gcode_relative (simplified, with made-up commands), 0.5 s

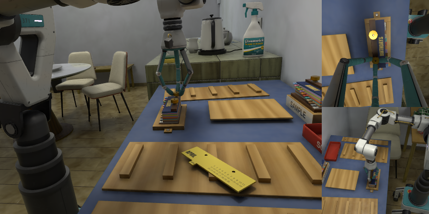R 447 198 876, 0 1 -100, -88 47 0, 16, tips 0 -16 198, 9 12 197, -10 5 197. Camera 606 -539 1084, -27 91 -32, 96 26 -8

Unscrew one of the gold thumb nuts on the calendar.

G91 G1 X0.0 Y0.6 Z0.2 A0.1 B0.1 C10.2 S1.0
M100 (index) 0.7 -1.8 -0.1
M100 (middle) -0.2 3.4 0.6
